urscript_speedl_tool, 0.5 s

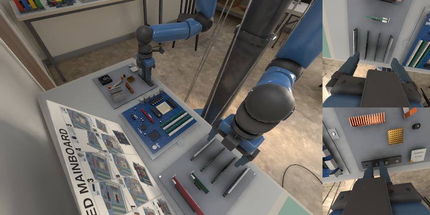R -65 519 627, 0 100 0, -62 0 78, 21. L 211 429 179, 0 100 0, -62 0 78, 94. Base. Camera 556, 2 78 62, 100 -3 0

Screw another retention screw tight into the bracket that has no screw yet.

speedl(in_tool([0.001, 0.000, 0.024, 0.00, 0.00, 0.00]), a=5) # right
rq_move(255) # right
speedl(in_tool([0.000, 0.000, 0.000, 0.00, 0.00, 0.00]), a=5) # left
rq_move(0) # left
set_base([0.000, 0.000, 0.000])
